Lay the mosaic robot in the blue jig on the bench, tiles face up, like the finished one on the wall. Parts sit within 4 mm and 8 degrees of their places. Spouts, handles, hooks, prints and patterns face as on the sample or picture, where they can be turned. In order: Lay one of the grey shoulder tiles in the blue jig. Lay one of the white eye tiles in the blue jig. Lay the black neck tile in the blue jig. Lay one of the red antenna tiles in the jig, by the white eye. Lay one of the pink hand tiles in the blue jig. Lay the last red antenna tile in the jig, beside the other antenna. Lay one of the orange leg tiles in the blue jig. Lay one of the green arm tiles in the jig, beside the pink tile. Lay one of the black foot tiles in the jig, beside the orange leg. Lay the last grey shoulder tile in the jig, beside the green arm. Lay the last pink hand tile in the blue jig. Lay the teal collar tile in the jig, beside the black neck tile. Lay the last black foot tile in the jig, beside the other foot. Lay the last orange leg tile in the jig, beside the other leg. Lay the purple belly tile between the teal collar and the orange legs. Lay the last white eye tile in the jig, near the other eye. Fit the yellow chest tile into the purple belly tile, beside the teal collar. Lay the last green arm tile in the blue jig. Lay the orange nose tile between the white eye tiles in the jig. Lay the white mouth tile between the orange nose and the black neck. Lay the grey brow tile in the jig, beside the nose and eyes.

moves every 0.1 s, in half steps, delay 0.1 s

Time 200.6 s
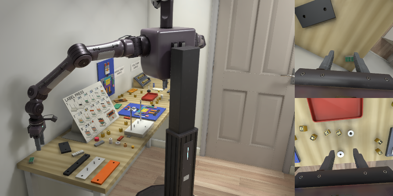C520 R538666774500600500537500593047e596566740 L362676544501600501511501401050e421558556

L466524471498486501500
L491514485
L500502493501498502500
hold
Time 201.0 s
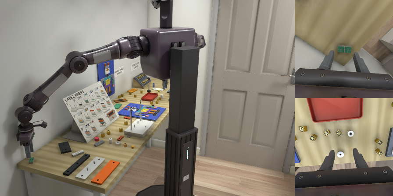C520 R538666774500600500537500593047e596566740 L353682538501600500522500402050e416568567

hold
L504512500
L504524500
L504526500e508540509
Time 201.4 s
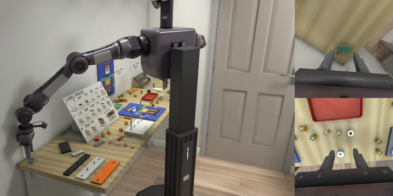C520 R538666774500600500537500593047e596566740 L353682538500600500522500402050e416569567

L504522500
L506518499
L503514501
L502506499498498501500
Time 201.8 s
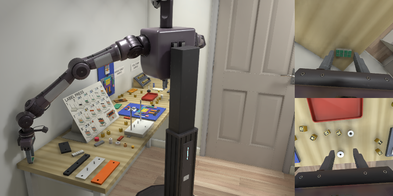C520 R538666774500600500537500593047e596565740 L354688538500600500522500402050e417577569

hold
hold
L503498501500500500483
hold
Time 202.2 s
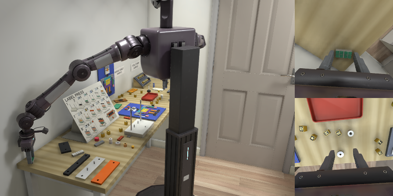C520 R538666774500600500537500593047e596566740 L354689538500600500523500403050e418578569

hold
hold
hold
hold
